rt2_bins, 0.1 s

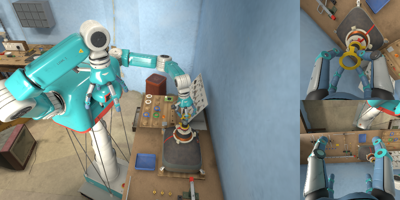R 365 -246 1418, 0 0 -100, 48 88 1, 126, tips 0 -73 123, 72 0 123, 0 72 123, -72 0 123. L 576 128 1084, 22 -6 -97, -91 -36 -19, 47, tips 0 30 123, 30 0 123, 0 -30 123, -30 0 123. Base. Camera 706 -630 1806, -33 70 -63, 91 42 -1

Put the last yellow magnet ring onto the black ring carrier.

0 128 128 128 128 128 128 0 128 128 128 128 128 128 128 128 128 128 128 128 128 128 122 128 128 128 191 128 128 128 128 128 128 128 128 128 128 128 128 128 128 128
